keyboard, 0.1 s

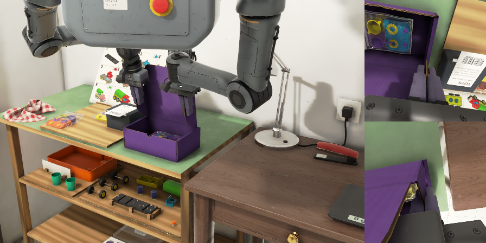R 16 555 1494, 11 98 17, 84 0 -54, 7. L -161 556 1608, 11 98 17, -83 0 56, 7. Base. Camera 718, 0 37 93, 100 0 0

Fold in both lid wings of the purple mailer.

R> a3 f4 s4 i3 e1 l2 x2 L> a1 f4 s5 i3 q1 l2 x2
